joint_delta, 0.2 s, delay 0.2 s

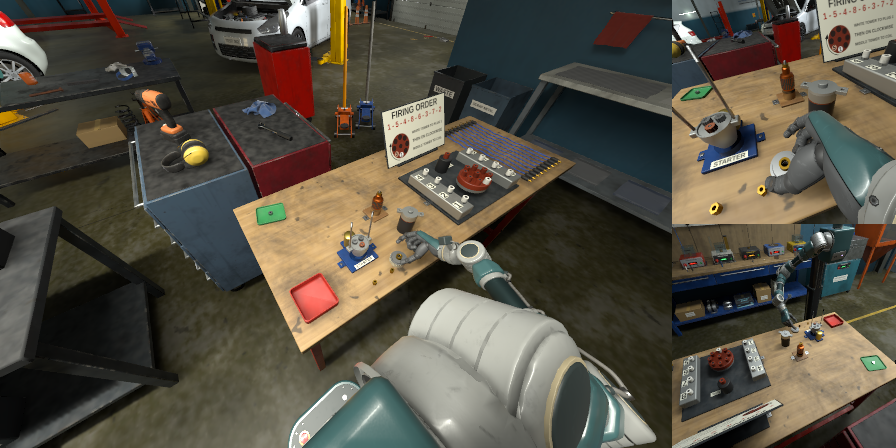R joints -42 31 41 93 98 -41 -8, 306 -490 902, 43 55 -71, 79 -62 0, 46, tips 15 5 125, 15 87 125, 6 44 74, -10 40 66, -21 39 60. Torso joints 836. Base. Head -38 50. Camera 111 -54 1553, 51 -39 -77, -62 -79 0

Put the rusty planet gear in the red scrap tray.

R474417497725020539998476t500516500i500480500m500500499l501500499 T499 B500500500 E501500
